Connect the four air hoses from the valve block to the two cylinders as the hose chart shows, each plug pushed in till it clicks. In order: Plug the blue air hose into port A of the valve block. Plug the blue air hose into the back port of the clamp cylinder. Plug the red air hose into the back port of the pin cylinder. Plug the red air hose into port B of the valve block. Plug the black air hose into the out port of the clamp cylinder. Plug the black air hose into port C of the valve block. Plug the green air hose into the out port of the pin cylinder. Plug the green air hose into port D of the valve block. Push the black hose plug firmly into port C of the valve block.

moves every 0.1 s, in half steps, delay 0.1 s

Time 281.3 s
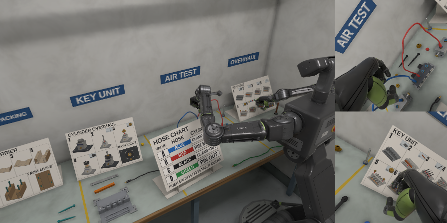C531 R665725624477597510457480588012t517527606i517566608m507543574r490540566l479539560e760665583 L536684555491600500514501401012t517472606i517433608m506457574r490460566l479461560e544658459

hold
hold
B500501500
B499505498
B497512496
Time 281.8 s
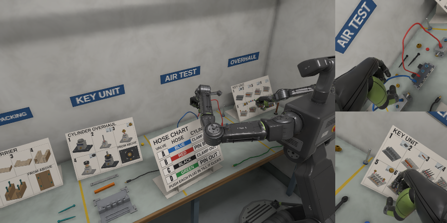C531 R665725624477597510457480588012t517527606i517566608m507543574r490540566l479539560e760665583 L536683555491600500514501401012t517472606i517433608m506457574r490460566l479461560e544658459

B495519495
B494524493
B492530491
B491536489
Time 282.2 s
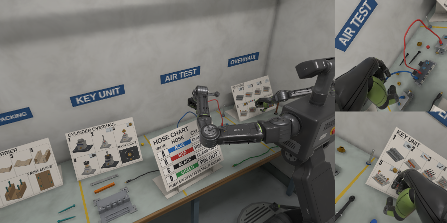C531 R660725616477597511459480589012t517527606i517566608m507543574r490540566l479539560e755665574 L530683551491600500512501401012t517472606i517433608m506457574r490460566l479461560e536658454

B490541488
B489545487
B488550485
B487555484
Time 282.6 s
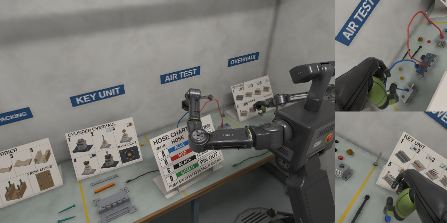C531 R653725605477597512462480591012t517527606i517566608m507543574r490540566l479539560e747665562 L521684544491600501509501400012t517472606i517433608m506457574r490460566l479461560e525658448

B486558483
B485561482
B484564481
B484566481
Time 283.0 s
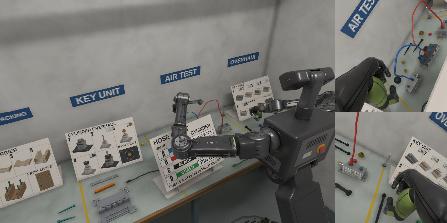C531 R639725585478597513468480593012t517527606i517566608m507543574r490540566l479539560e729665534 L504683532491600501503501400012t517472606i517433608m506457574r490460566l479461560e500658435

B484567480
B484568480
B484569480
B484568480
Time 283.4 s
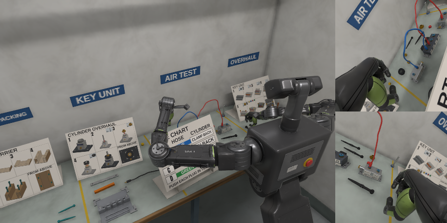C531 R624725566479597514474480594012t517527606i517566608m507543574r490540566l479539560e711665510 L485683521491600502497501400012t517472606i517433608m506457574r490460566l479461560e476658425

B484567480
L502498498 B484566480
B484564481
B485561482
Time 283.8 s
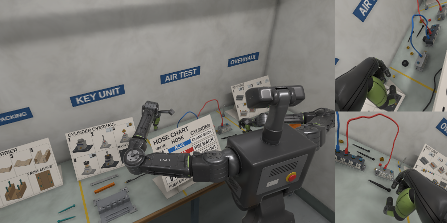C531 R608725548480597516479480596012t517527606i517566608m507543574r490540566l479539560e691665487 L467684512492600502491502400012t517472606i517433608m506457574r490460566l479461560e452658416

B486559483
B487555483
B488551485
B489546486
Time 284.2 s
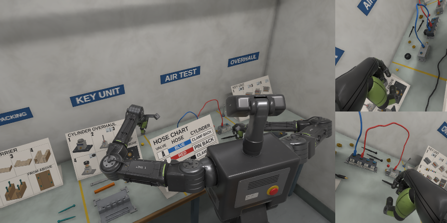C531 R595725536481597517483480597012t517527606i517566608m507543574r490540566l479539560e678665473 L453684505492600503486502401012t517472606i517433608m506457574r490460566l479461560e436658412

B490542488
B491536489
B492530491
B494525493
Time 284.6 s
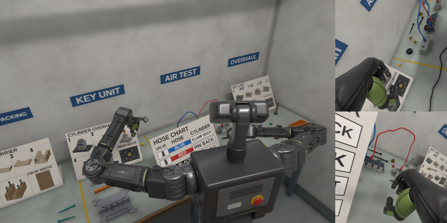C531 R584725526482597517487480597012t517527606i517566608m507543574r490540566l479539560e664665460 L441684501492600503483502401012t517472606i517433608m506457574r490460566l479461560e420658408

B495519495
B497513496
B498506498
hold
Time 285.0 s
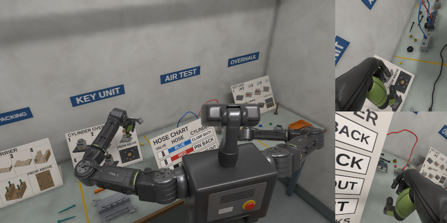C531 R580725522482597517488480597012t517527606i517566608m507543574r490540566l479539560e658665454 L436684499492600503481502402012t517472606i517433608m506457574r490460566l479461560e413658406

hold
hold
hold
hold
